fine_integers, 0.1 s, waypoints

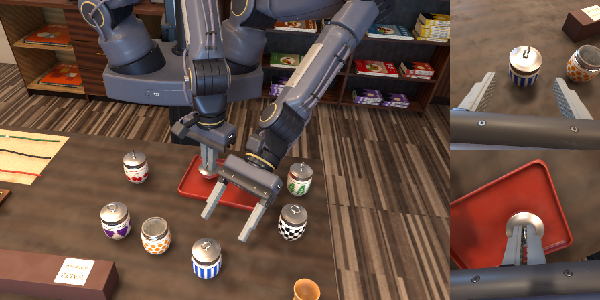R 429 66 833, 0 0 -100, -62 -79 0, 5. L 628 91 860, 64 -52 -56, -63 -78 0, 75. Camera 1036 54 1371, -77 6 -63, 6 100 3
42936,6598,83341,29656,-10250,12,468,62793,9118,86007,23817,-8456,12626,7490

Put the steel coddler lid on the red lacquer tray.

42617,6844,81856,29563,-10627,-16,0,62712,9176,86065,23820,-8456,12629,7490
